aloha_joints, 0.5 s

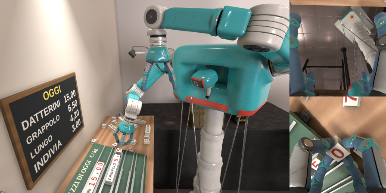R joints 28 38 -44 107 -154 100 96, 433 -282 78, 25 -26 -93, -64 68 -36, 23, tips 0 -17 122, 18 0 123, 0 18 122, -17 0 123. L joints 106 22 -67 78 -74 99 -11, 418 -25 431, 0 0 -100, 0 -100 0, 126, tips 0 73 123, 73 0 123, 0 -73 123, -73 0 123. Torso joints 574. Base. Camera 846 372 573, -64 -71 -31, -73 68 -4
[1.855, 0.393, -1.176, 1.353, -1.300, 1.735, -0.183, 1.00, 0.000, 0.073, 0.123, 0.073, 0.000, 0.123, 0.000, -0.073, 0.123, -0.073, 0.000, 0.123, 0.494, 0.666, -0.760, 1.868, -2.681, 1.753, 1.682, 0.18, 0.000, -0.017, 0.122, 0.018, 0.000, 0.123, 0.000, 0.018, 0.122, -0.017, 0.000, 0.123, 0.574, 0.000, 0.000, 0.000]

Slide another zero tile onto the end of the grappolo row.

[1.857, 0.393, -1.175, 1.351, -1.299, 1.737, -0.184, 1.00, 0.000, 0.073, 0.123, 0.073, 0.000, 0.123, 0.000, -0.073, 0.123, -0.073, 0.000, 0.123, 0.609, 0.659, -0.878, 1.764, -2.617, 1.687, 1.752, 0.06, 0.000, -0.009, 0.119, 0.006, 0.000, 0.117, 0.000, 0.006, 0.117, -0.005, 0.000, 0.117, 0.573, 0.000, 0.000, 0.000]
